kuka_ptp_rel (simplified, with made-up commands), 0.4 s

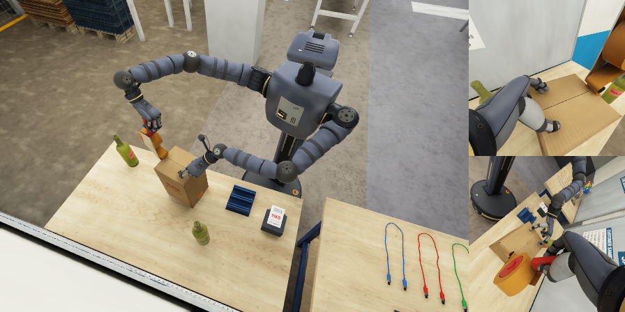R joints 117 50 -113 47 135 -100 -115, 584 -431 556, 28 -6 -96, -34 93 -16, 15, tips 18 29 124, 16 60 124, 4 58 123, -13 54 119, -22 31 93. L joints 73 -9 -93 70 28 -50 113, 569 -276 340, 6 -62 -78, -100 -2 -6, 74, tips 16 -3 124, 24 -92 126, 6 -91 125, -10 -41 65, -21 -39 59. Torso joints 807. Base. Camera 874 257 1320, -44 -33 -84, -62 78 1

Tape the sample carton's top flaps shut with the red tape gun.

R: PTP_REL {A1 0.13, A2 1.27, A3 0.17, A4 6.69, A5 -1.82, A6 3.65, A7 3.11}
R: GRIP(0.1)
L: PTP_REL {A1 -0.01, A2 0.01, A3 0.00, A4 -0.11, A5 0.06, A6 0.11, A7 -0.07}
L: GRIP(80.3)
L: SET_thumb({thumb_x 0.0, thumb_y 1.0, thumb_z 0.0})
L: SET_index({index_x 0.0, index_y -1.1, index_z 0.0})
L: SET_middle({middle_x 0.2, middle_y -2.0, middle_z -0.1})
L: SET_little({little_x -0.3, little_y 0.0, little_z 1.0})
